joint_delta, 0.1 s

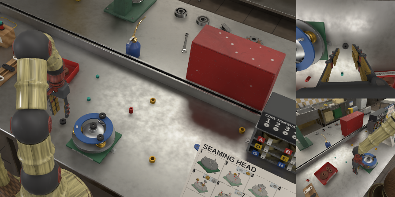R joints -46 8 35 102 0 35 29, 366 353 81, -1 -1 -100, -30 95 -1, 46. Torso joints 268. Base. Camera -287 -689 1467, 52 44 -73, 68 -73 5

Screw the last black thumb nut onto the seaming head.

R500515514497502469418500 B500500500
